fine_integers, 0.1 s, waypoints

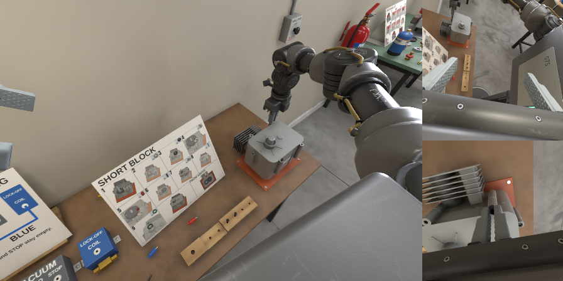R 565 -570 176, 0 -1 -100, 21 -98 1, 8. L 332 68 664, -13 -81 -57, -96 -3 26, 110. Base. Camera 118 -36 804, 57 -30 -77, -47 -88 0
56539,-56975,17637,31181,3312,42,767,33161,6820,66445,17061,-14500,6112,11000,0,0,0

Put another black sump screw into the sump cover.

56526,-56889,17538,30282,-8229,-38,0,33167,6830,66436,17062,-14497,6120,11000,5,-1,5
